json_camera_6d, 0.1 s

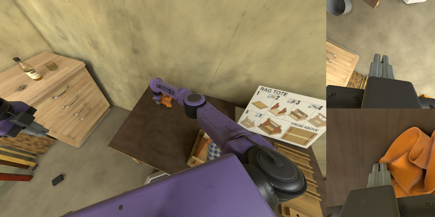R -39 -50 891, 1 53 85, 12 -84 53, 2. L -438 86 391, 0 58 82, 0 82 -58, 3. Base. Head -17 55. Camera 711, 0 -58 -82
{"right": {"position": [-0.039, -0.050, 0.891], "rotation": [-0.993, -0.094, 0.073, 0.118, -0.842, 0.527], "gripper": 0.002}, "left": {"position": [-0.438, 0.086, 0.391], "rotation": [1.000, 0.001, 0.005, 0.002, 0.818, -0.576], "gripper": 0.003}, "base": [0.000, 0.000, 0.000], "head": [-0.305, 0.955]}

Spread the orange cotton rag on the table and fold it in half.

{"right": {"position": [-0.038, -0.050, 0.892], "rotation": [-0.993, -0.095, 0.071, 0.118, -0.840, 0.529], "gripper": 0.003}, "left": {"position": [-0.438, 0.084, 0.392], "rotation": [1.000, 0.001, 0.005, 0.002, 0.817, -0.577], "gripper": 0.007}, "base": [0.000, 0.000, 0.001], "head": [-0.304, 0.955]}
